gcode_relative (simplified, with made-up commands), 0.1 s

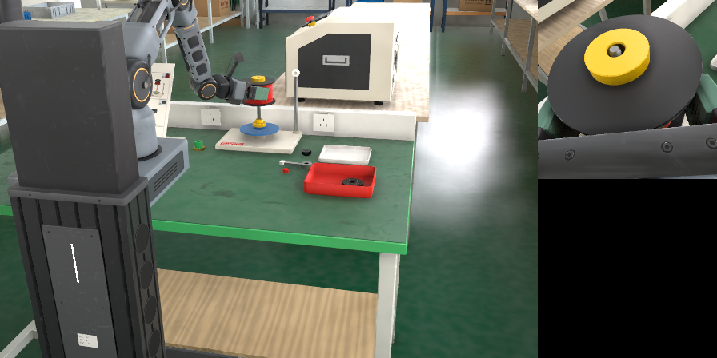R 636 -163 182, 72 -65 -24, -67 -74 -1, 91. Base. Camera -1170 -646 651, 90 22 -38, 23 -97 -2

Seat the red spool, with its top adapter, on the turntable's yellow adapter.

G91 G1 X0.6 Y-0.1 Z-3.9 A0.0 B0.0 C0.0 S82.0
